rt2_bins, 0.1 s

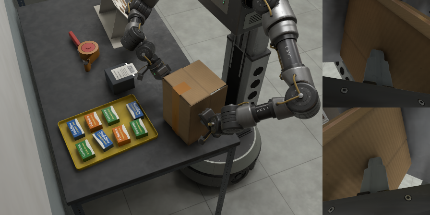R 379 100 141, -26 64 -72, -7 -76 -65, 0. L 354 316 143, -10 -68 -72, 24 -72 65, 0. Base. Camera 957 1094 1397, -30 -57 -77, -88 48 -2

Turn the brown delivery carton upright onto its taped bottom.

0 128 125 127 130 113 127 255 127 131 127 130 113 129 255 128 128 128
